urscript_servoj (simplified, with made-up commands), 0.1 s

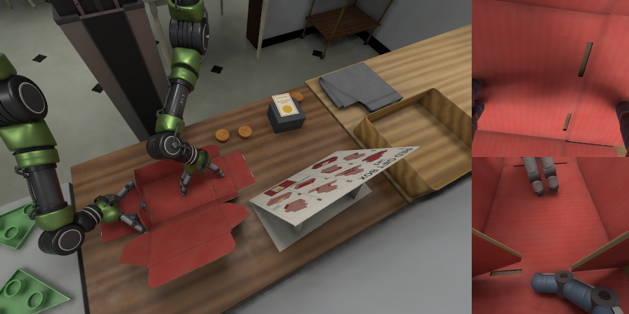R joints 11 13 45 34 -109 -35, 405 -111 16, 7 81 -58, 100 -5 5, 126, tips 0 -104 126, 12 105 126, -12 -11 130. L joints -35 -3 81 -38 -92 -47, 411 90 17, 23 -2 -97, 1 100 -2, 126, tips 0 76 145, 12 -75 146, -12 -74 147. Torso joints 760. Base. Camera 700 57 736, -41 23 -88, 43 90 3
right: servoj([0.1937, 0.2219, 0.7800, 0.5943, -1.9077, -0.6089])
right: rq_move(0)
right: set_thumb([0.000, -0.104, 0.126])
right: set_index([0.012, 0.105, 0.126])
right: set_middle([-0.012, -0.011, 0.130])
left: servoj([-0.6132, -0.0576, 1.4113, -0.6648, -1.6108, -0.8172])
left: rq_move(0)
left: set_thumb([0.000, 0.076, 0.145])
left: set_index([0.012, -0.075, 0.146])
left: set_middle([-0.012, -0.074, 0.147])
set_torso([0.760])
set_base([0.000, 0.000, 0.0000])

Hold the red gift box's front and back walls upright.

right: servoj([0.1967, 0.2382, 0.7325, 0.6041, -1.8854, -0.6264])
right: set_index([0.012, 0.102, 0.129])
left: servoj([-0.6199, -0.0393, 1.3409, -0.6624, -1.5768, -0.7800])
left: rq_move(16)
left: set_thumb([0.000, 0.053, 0.152])
left: set_index([0.012, -0.063, 0.151])
set_torso([0.759])
set_base([0.000, 0.000, -0.0002])
